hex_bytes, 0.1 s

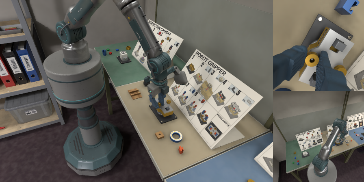R 122 632 676, 11 99 8, 79 -14 59, 20. Base. Camera 706, 0 63 77, 100 0 0

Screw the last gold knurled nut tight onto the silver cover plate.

7E67FA8017F37A5AADD39800800800
